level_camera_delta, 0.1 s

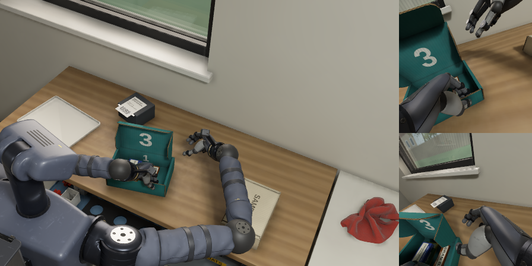R 58 1207 1155, -72 67 19, 26 0 97, 49, tips 15 15 124, 24 79 125, 7 78 125, -10 40 66, -21 40 59. L -63 1326 1062, 34 94 -8, -24 1 -97, 0, tips 16 -40 124, 25 -52 126, 7 -52 125, -10 -43 56, -22 -42 51. Base. Camera 2160, 6 70 71, 100 -8 0

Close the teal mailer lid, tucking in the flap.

R501501501500500500499t500500500i500500500m500499500r500500499l500500500 L500499499500496501500t500492497i498505498m499503499r500500500l500500500 B500500500
